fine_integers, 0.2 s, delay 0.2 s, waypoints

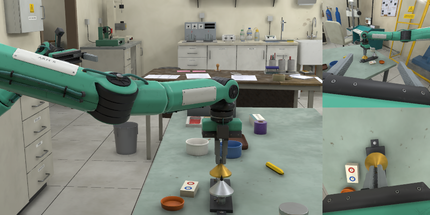R 779 -371 86, 0 0 -100, 83 -56 0, 7. L 550 114 348, 24 -97 -7, -97 -24 -9, 110. Camera 9 -1286 509, 51 83 -22, 85 -53 -1
77867,-37130,8610,-27683,-14788,-23,691,54953,11444,34794,14106,-12066,14088,11000

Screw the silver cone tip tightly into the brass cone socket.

77866,-37222,8596,-31335,-1619,-1,432,54975,11466,34835,14102,-12078,14099,11000
